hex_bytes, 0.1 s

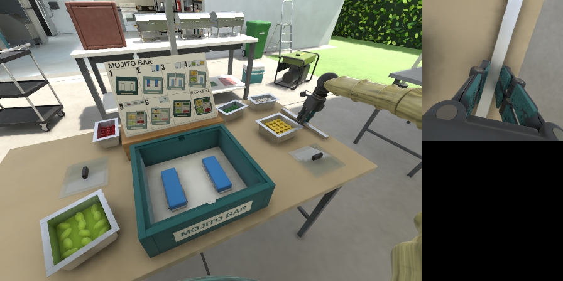R 519 522 838, -8 98 20, 92 0 39, 22. Base. Head -8 39. Camera 537, 0 63 78, 100 0 0

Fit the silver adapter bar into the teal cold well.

82A7DA723800800800FFF800800800800800
